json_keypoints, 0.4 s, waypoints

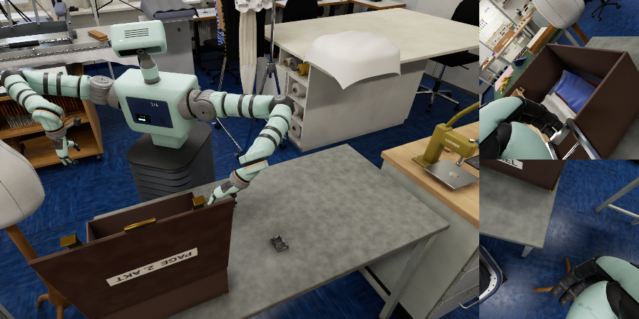R 330 -207 241, -61 -7 -79, 78 9 -62, 34, tips 12 16 104, 18 63 105, 3 63 105. L 403 419 205, -1 -1 -100, -52 85 0, 57, tips 13 -3 105, 18 -73 105, 3 -73 106. Base. Camera 1058 682 935, -76 -24 -61, -29 96 -2
{"right": {"points": [403.4, -198.2, 335.3, 308.6, -209.2, 257.7, 350.8, -204.4, 224.3], "thumb": [12.4, 16.2, 104.2], "index": [17.7, 62.7, 105.3], "middle": [2.9, 63.0, 105.0]}, "left": {"points": [404.7, 419.6, 325.0, 383.1, 451.6, 205.0, 423.5, 386.0, 205.0], "thumb": [13.0, -3.3, 104.6], "index": [17.6, -72.9, 105.4], "middle": [3.5, -72.9, 105.6]}, "base": [0.0, 0.0, 0.000]}

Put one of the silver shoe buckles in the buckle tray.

{"right": {"points": [403.3, -198.0, 335.5, 308.3, -208.8, 258.1, 350.6, -204.0, 224.5], "thumb": [12.5, 16.0, 104.2]}, "left": {"points": [556.1, 376.3, 314.6, 536.9, 400.7, 194.6, 574.8, 350.9, 194.7], "thumb": [13.8, -19.7, 103.8], "index": [17.3, -61.9, 104.4], "middle": [3.5, -66.7, 105.0]}}
